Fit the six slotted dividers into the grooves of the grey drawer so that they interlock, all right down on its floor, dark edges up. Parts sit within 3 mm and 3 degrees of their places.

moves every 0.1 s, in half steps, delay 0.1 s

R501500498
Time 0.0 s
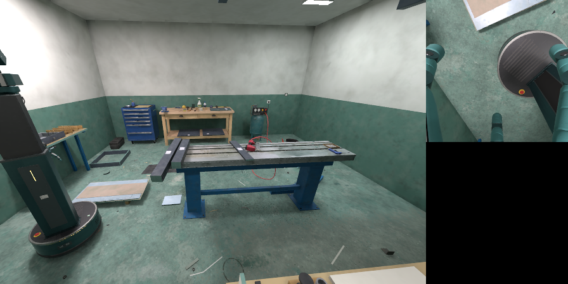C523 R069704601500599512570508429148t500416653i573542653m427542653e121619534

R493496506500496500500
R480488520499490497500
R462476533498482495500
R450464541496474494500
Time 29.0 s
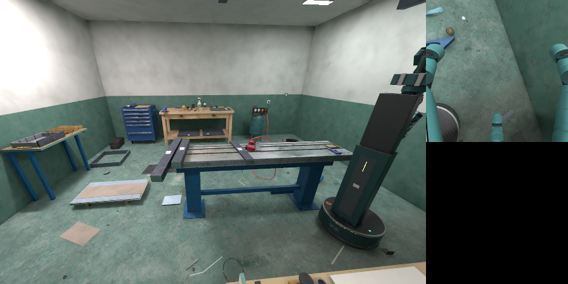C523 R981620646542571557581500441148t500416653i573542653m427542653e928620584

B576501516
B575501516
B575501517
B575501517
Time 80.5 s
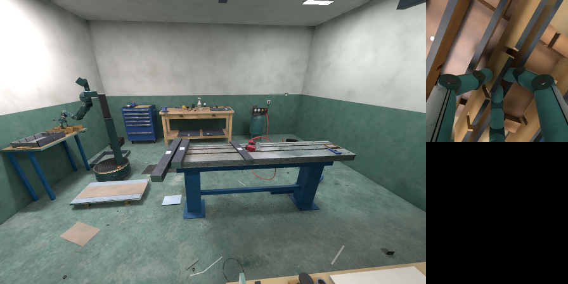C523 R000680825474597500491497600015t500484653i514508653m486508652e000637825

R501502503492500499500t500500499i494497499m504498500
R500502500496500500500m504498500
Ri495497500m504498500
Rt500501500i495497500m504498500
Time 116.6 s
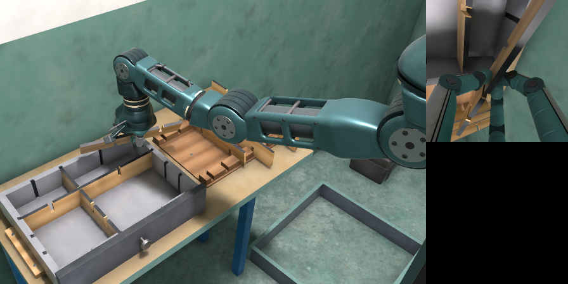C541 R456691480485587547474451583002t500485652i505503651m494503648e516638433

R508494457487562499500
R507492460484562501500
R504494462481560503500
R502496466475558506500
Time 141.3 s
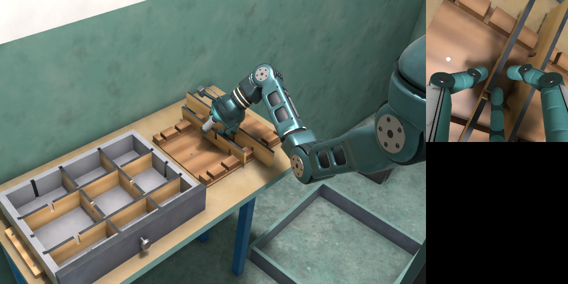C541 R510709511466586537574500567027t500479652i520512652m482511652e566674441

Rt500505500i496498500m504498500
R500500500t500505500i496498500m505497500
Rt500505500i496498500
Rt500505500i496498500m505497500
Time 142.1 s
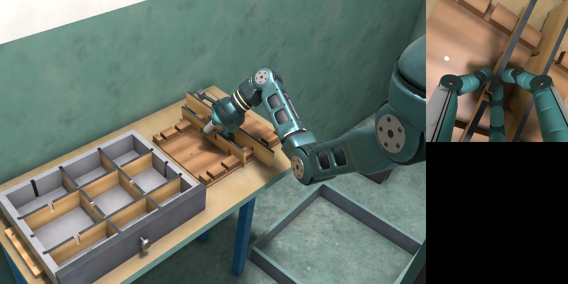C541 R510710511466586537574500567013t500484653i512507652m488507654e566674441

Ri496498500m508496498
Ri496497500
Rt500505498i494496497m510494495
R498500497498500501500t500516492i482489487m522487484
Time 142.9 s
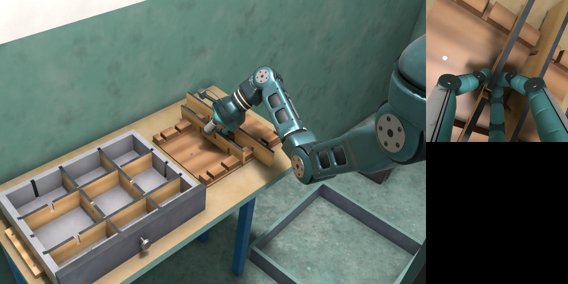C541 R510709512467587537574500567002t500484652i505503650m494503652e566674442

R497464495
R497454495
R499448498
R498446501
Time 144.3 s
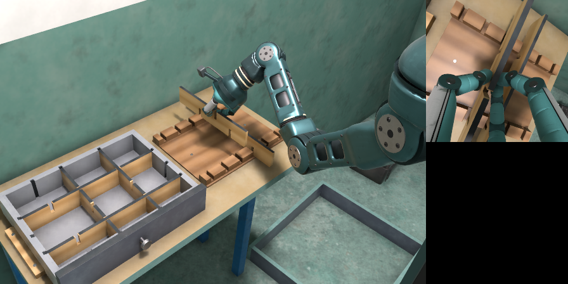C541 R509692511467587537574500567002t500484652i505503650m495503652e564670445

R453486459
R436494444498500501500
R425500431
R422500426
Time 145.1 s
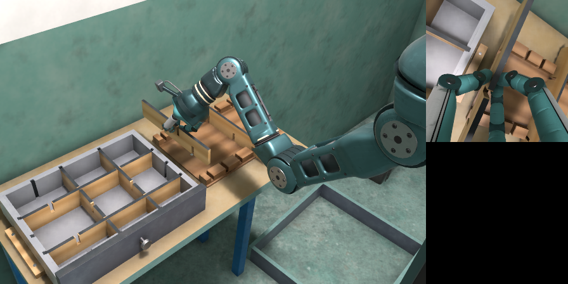C541 R480689484466587536574501567002t500485652i505503650m495503652e549674432

R419492426
R418492427498500501500
R417492430
R417494430499500503500
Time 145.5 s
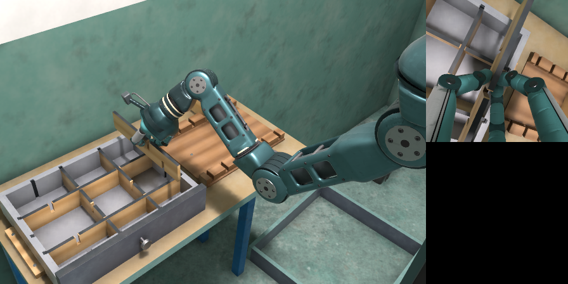C541 R462688468466587536575502566002t500485652i505503650m495503652e539672425

R419494428498500504500
R422498426
R423500424
R424502422
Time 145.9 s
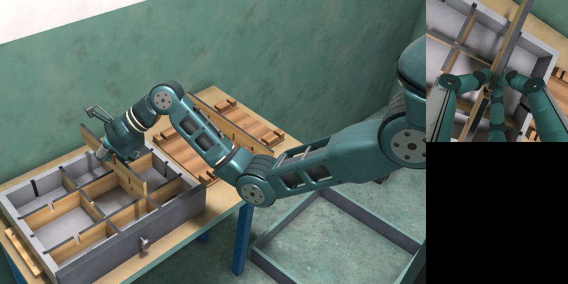C541 R445687452465587535575503566002t500485652i505503650m495503652e530667417

R428502420499502503500
R431504418
R441508426498500501500
R454514439
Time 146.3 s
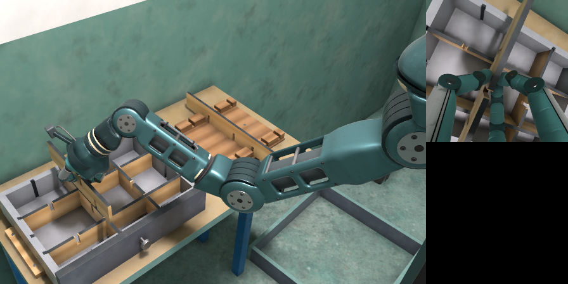C541 R429688435465587535576504565002t500485652i505503650m495503652e521661409

R469518458
R480520472
R491514487
R497510495
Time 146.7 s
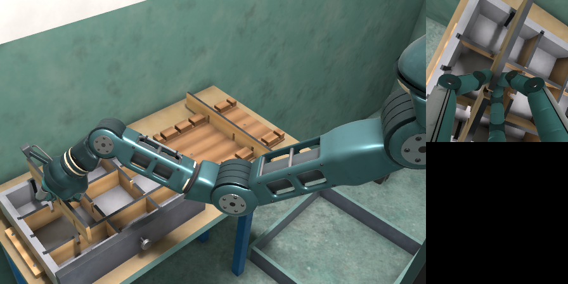C541 R422693426465587535576504565002t500485652i505503650m495503652e519659405

hold
hold
hold
R502504499
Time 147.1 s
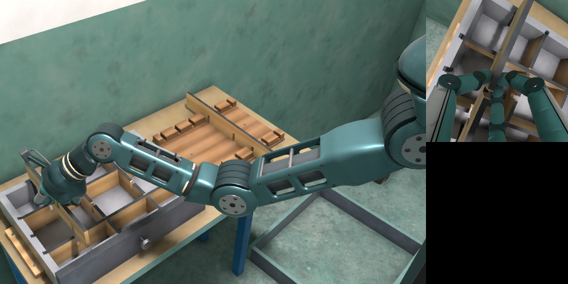C541 R422693426465587535576505565002t500485652i505503650m495503652e519659405

R502508499
R502510499
R500508500
R500506500
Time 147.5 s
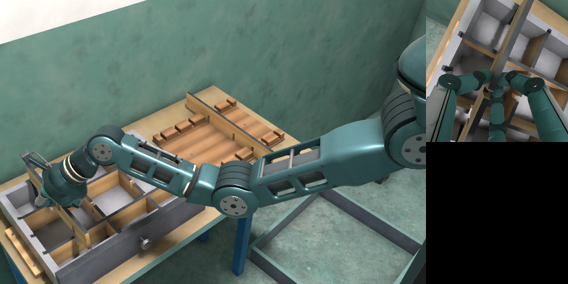C541 R422695426465587534576505565002t500485652i505503650m495503652e519660405

R500504500
R500506500
R500508500
R500510500
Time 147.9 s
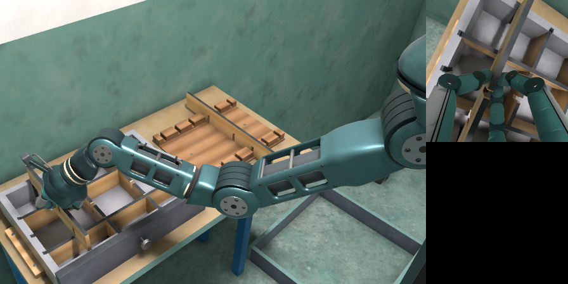C541 R422697426465587534576505565002t500485652i505503650m495503652e519660405

R500510500
R500506500
hold
hold
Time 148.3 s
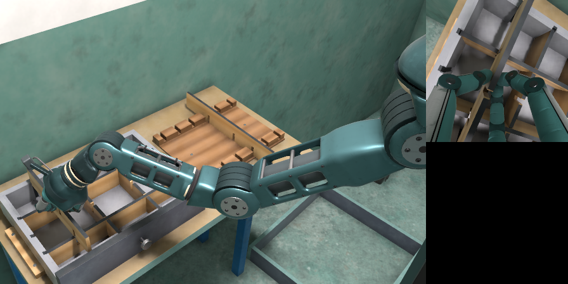C541 R422698426465587534576505565002t500485652i505503650m495503652e520660405

R502506499
R502514499
R500520500
R500524500
R500528500
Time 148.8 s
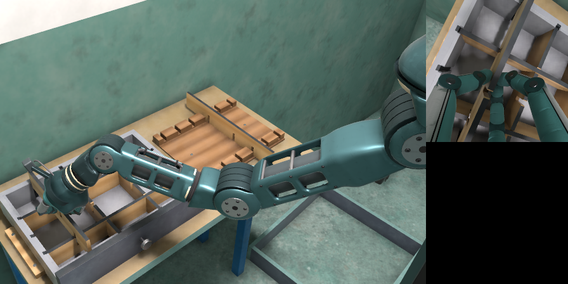C541 R422702426465587534576505565002t500484652i505503650m495503652e520661405

R500528500
R502526499
R502524499
R500518500
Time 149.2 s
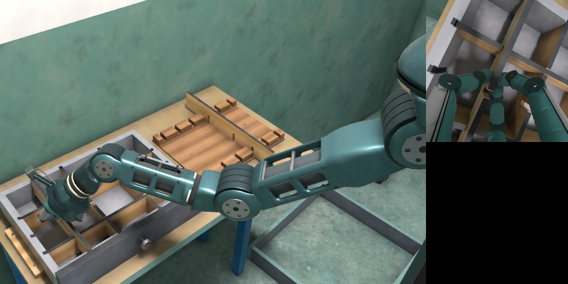C541 R422708426465587535576505565002t500485652i505503650m495503652e521662405

R500514500
R500510500
R500508500
R500504500
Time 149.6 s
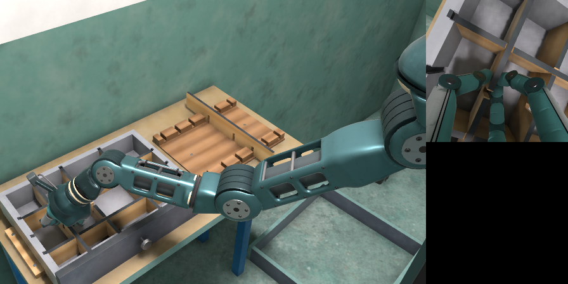C541 R422711426465587535576505565002t500485652i505503650m495503652e521662405

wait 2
Rt500515493i485491489m518490487
R500502500t500501500i499500500m501500500
R500500500t500499500i501500500m499500500
R500496500t500499500i501501500m499501500
R500482500t500499499i501501499m499501499
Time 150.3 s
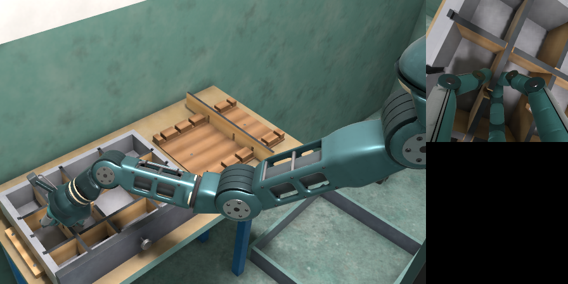C541 R422711426465587534576505565006t500482653i506504651m492504653e521662405

R500466500t500498499i502501499m499501499
R500460500t500494499i509505500m491505499
R500466500t500493500i511506502m489507499
R500480500t500497500i509505502m491505500
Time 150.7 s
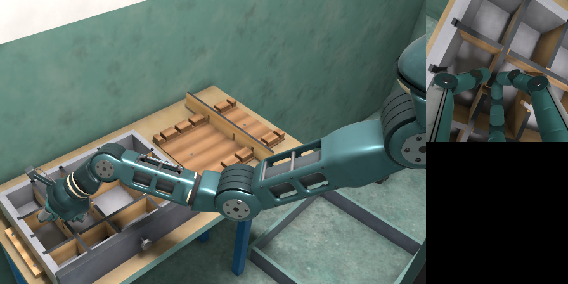C541 R422704426465587534576505565015t500478652i511506650m488507652e520661405

Rt500501501m496502501
Rt500504500
hold
R501498502t500498500i504503501m496502500
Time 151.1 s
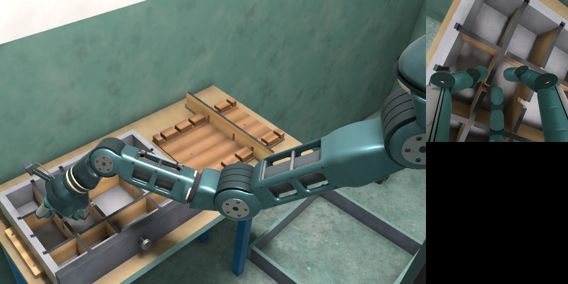C541 R422703426465587534576505565025t500478652i517510652m482510653e520661405

R508484509t500492500i508505501m493504500
R519472519m493504500
R537470536498500497500
R552476555
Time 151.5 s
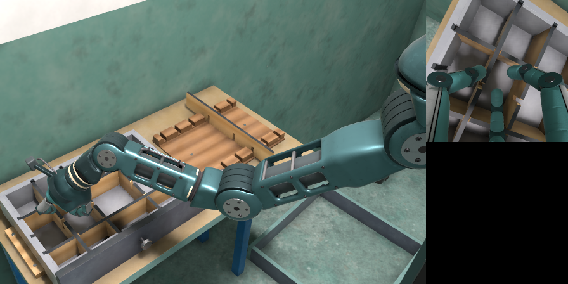C541 R425699429465587534575505565039t500471652i524514653m476514653e522663407

R564486566495500496500
R571494574495500496500
R572500575497500495500
R572502575497500495500
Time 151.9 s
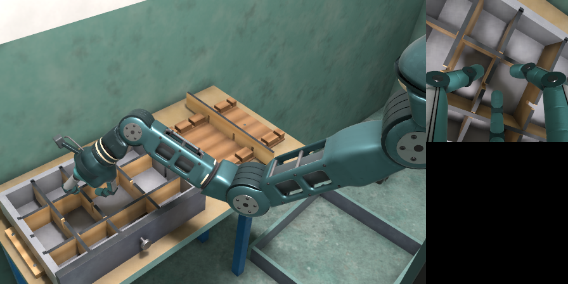C541 R440696443467589532576505565042t500471652i525515653m475515653e531669415

R571500574497500495500
R573500574497498495500
R573500574497498495500
R572500575496500493500
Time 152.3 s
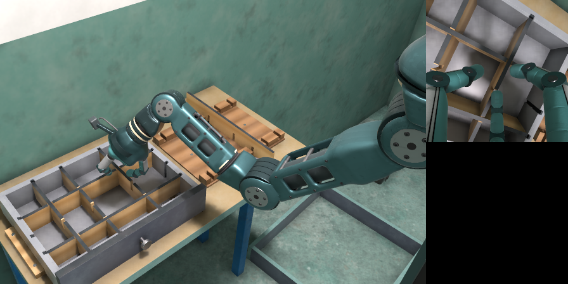C541 R456696460469591529575504566042t500471652i525515653m475515653e538672423

R571500574
R571500574497500495500
R571500574496500493500
R572500575497500495500
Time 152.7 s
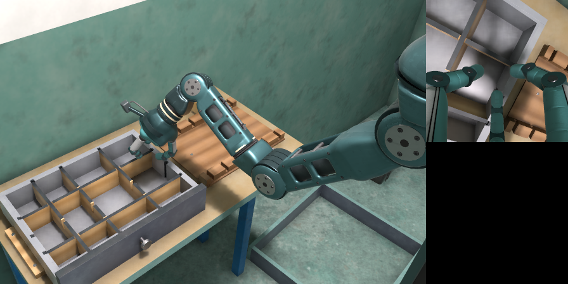C541 R472696476473593526575503566042t500471652i525515653m475515653e545671432

R573500574497500495500
R572500575497500495500
R572500575497500495500
R572500572497498495500
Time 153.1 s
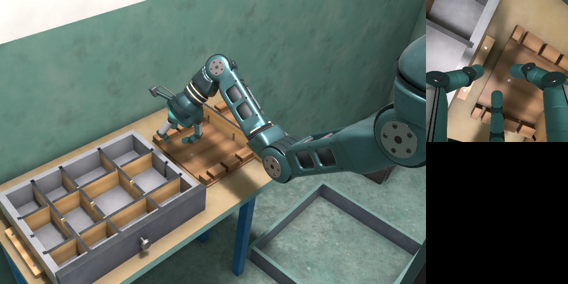C541 R488696492476594524575503566042t500471652i525515653m475515653e551668442

R571498574497498495500
R572500575497500495500
R572500575498500494500
R571500571498500494500
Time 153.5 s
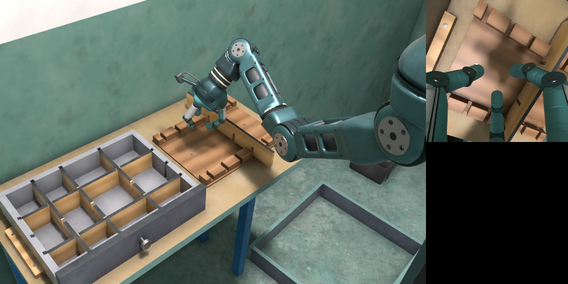C541 R504696509479595521574502567042t500471652i525515653m475515653e557660453

R561504563497500495500
R551508553498500497500
R536512538
R525516524499500498500
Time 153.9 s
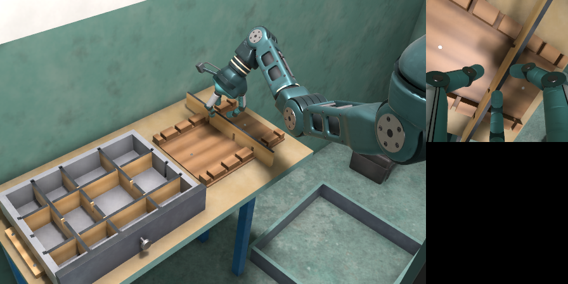C541 R517698522481596519574501567042t500471652i525515653m475515653e562652461

R512514511
R503508505
R501506502
R500502500
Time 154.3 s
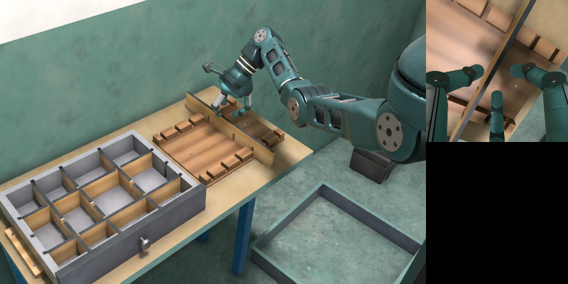C541 R519700524482597519574501567042t500471652i525515653m475515653e563650463

hold
hold
R500512500t500502500i497498500m503498500
R500526500502502499500t500505500i495497500m505497500
R500534500
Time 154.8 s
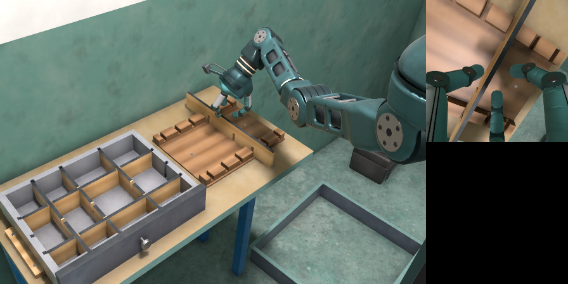C541 R519702524482597519574501567040t500471652i524514653m476514653e563651462

R497538499500500500500t500505500i495497500m505497500
R498530501t500505500i495497500m505497500
R500520500t500505500i495497500m505497500
R502512499t500505500i495497500m505497500
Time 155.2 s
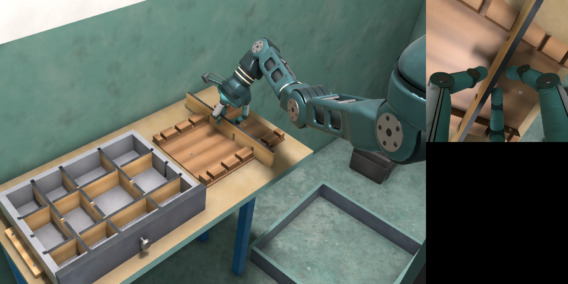C541 R519709524483597519574500567026t500478652i518511653m482511653e563650462

Rt500505500i495497499m505497499
R500500500t500505500i495497499m505497499
Rt500505500i495497500m505497500
Rt500499500
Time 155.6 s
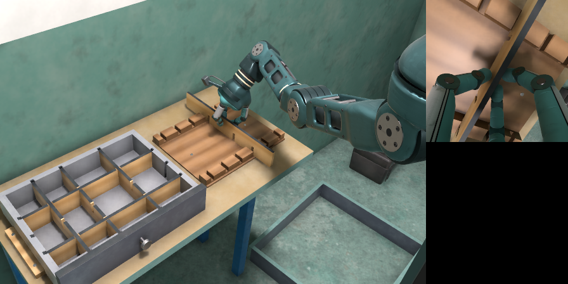C541 R519711524483597519574500567014t500484652i513507652m487507652e563651462

Ri496498500m504498500
Ri495497500m499500500
Ri495497500
Ri495497500
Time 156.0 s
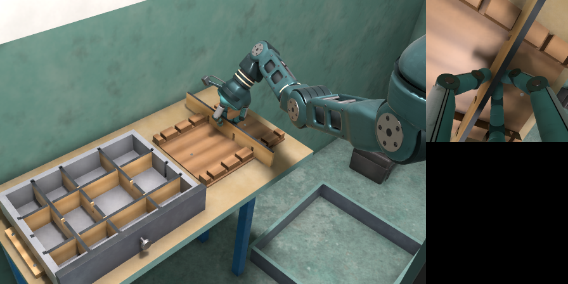C541 R519710524483597519574500567010t500482653i509505653m490506653e563650462

Rt500506497i493496495m508495496
Rt500517491i481489485m522487486
Rt500527485i472484474m532482475
Rt500528483i471483472m530482473
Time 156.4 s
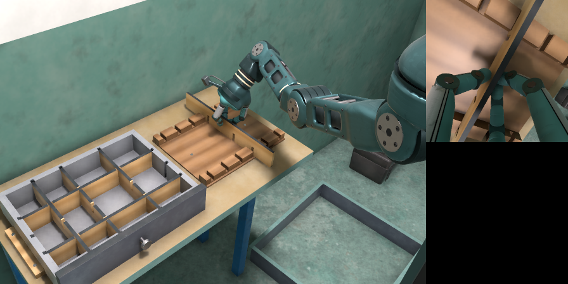C541 R519711524483597519574500567003t500484651i505503651m494504651e563650462

R500498500t500526484i470483472
R500492500
R500486500
R500476500
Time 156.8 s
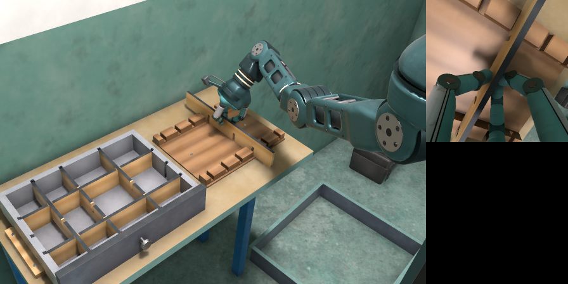C541 R519710524483597519574500567002t500485651i505503651m494503650e563651462

R499466498
R500454500
R502448499
R500448500
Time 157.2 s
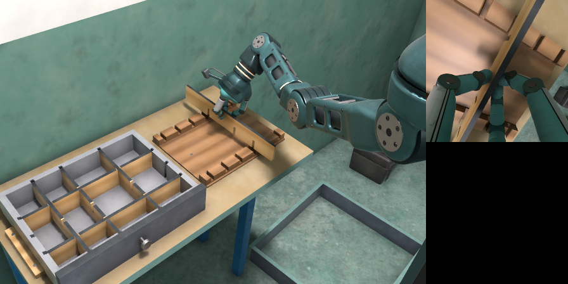C541 R519701524483597519574500567002t500485651i505503651m494503650e563650462

R499454498
R499466498
R500480500
hold
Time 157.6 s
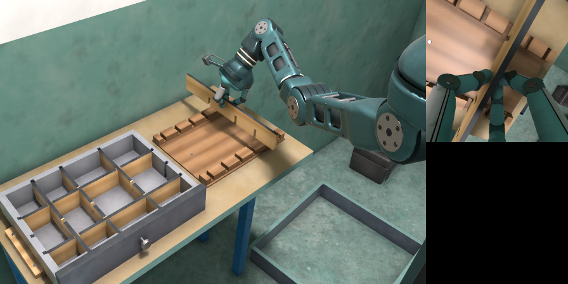C541 R519693524483597519574500567002t500485651i505503651m494503650e562649463

hold
hold
R496490500502492496500
R487482501507484493500
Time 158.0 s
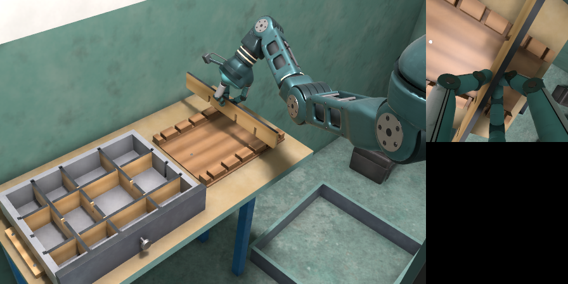C541 R519692524483597519574500567002t500485651i505503651m494503650e562648464

R478486502512474490500
R469496503516466488500
R460502504521456484500
R457504504525448484500
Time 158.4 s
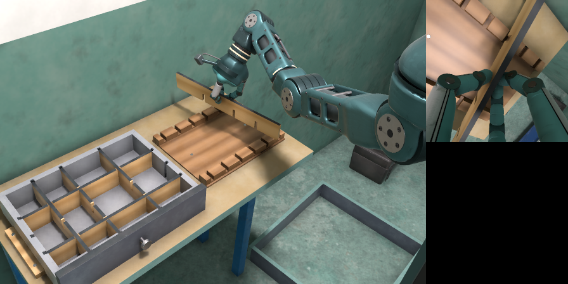C541 R514690525486596526557487581002t500485651i505503651m494503650e555642464

R456504502526444488500
R456504502525442491500
R458504501525442494500
R458504498525440498500
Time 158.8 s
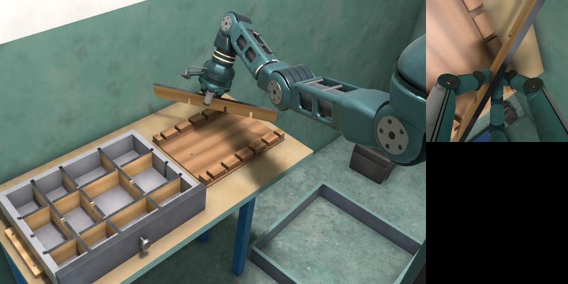C541 R504691526480591537517466592002t500485651i505503651m494503650e548638463

R463504495523440499500
R465502489520440502500
R468500487517438504500
R470500483515438505500
